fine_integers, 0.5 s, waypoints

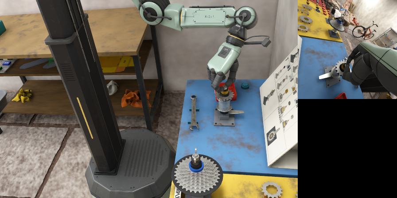R 539 -259 965, -3 -3 -100, -70 -71 5, 6, tips 21 38 128, 24 71 131, 8 54 76, -13 52 67. Base. Camera 491 -1179 1679, -20 76 -62, 98 14 -14
53883,-25915,96501,28676,-11718,-303,559,2132,3761,12844,2405,7056,13128,810,5405,7562,-1339,5207,6719,0,0,0

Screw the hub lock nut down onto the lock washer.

53888,-26194,96495,30946,-1462,-60,1397,2236,3304,12836,2390,7763,13022,812,5268,8668,-1335,5056,7411,22,0,-3
